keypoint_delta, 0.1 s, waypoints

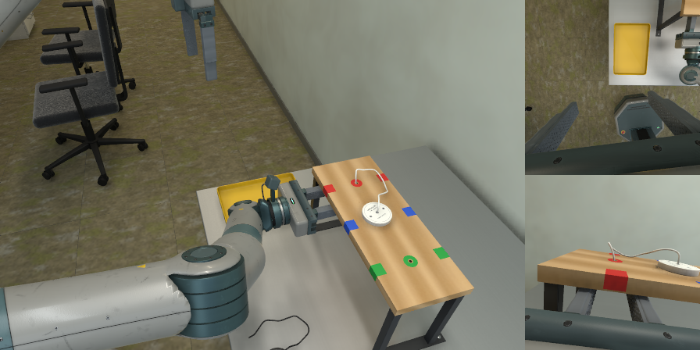R 207 623 627, 96 -2 28, 28 0 -96, 45. L -144 390 828, 0 100 0, 42 0 -91, 128. Camera 807, 0 67 74, 100 1 0

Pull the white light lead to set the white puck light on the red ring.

R501501500511500462489500539 L500500500500501501500501501
